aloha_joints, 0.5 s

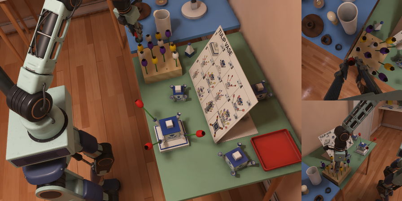R joints -45 48 10 86 -15 36 17, 421 485 140, 14 14 -98, 71 -70 0, 27. Torso joints 411. Base. Camera 407 -663 1212, 0 57 -82, 97 -19 -13
[-0.784, 0.836, 0.177, 1.493, -0.258, 0.635, 0.294, 0.19, 0.411, 0.000, 0.000, 0.000]

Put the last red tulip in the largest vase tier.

[-0.698, 0.721, 0.217, 1.345, -0.198, 0.976, 0.196, 0.16, 0.411, 0.000, 0.000, 0.000]
